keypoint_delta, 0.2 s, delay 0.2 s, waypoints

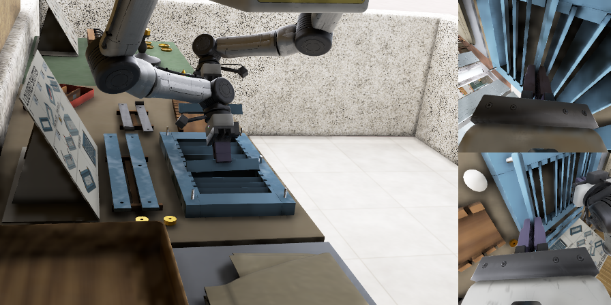R -7 495 1672, 14 75 -64, 16 -66 -74, 5. L 35 557 1407, 18 77 -62, -17 64 75, 5. Base. Camera 1412, 3 36 93, 100 -9 0

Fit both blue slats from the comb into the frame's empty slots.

R500500499500498498499504505 L507512492494496495493502502 B500500500
